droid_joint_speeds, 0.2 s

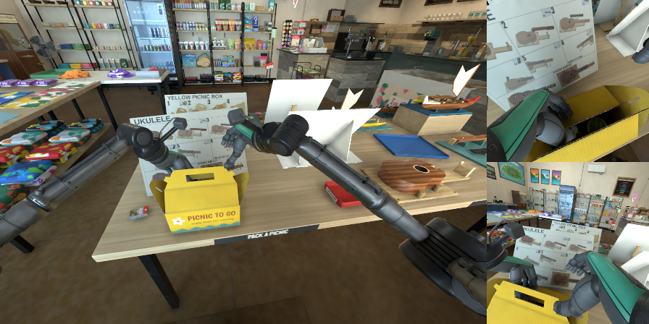R joints 56 35 -44 112 36 -63 65, 558 -26 250, 23 53 -82, 96 -2 26, 67, tips 15 6 125, 21 88 125, 4 88 125, -12 89 121, -27 89 109. L joints 67 33 -54 83 67 -75 52, 569 85 139, -30 -45 -84, -94 -1 35, 20, tips 15 -29 125, 21 -64 125, 4 -64 125, -12 -62 121, -28 -67 109. Torso joints 239. Base. Camera 123 -12 532, 80 -11 -59, -13 -99 1

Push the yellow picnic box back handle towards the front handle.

[0.00, 0.00, 0.00, 0.01, -0.01, -0.01, 0.01, 0.30, 0.000, 0.000, 0.000, 0.000, 0.000, 0.000, 0.000, 0.000, 0.000, 0.000, 0.000, 0.000, 0.000, 0.000, 0.000, -0.14, 0.29, 0.32, 0.23, 0.25, 0.21, -0.04, 0.80, 0.000, 0.000, 0.000, 0.000, 0.000, 0.000, 0.000, 0.000, 0.000, -0.005, -0.006, -0.001, 0.000, 0.000, 0.000, 0.000, 0.000, 0.000, 0.00]
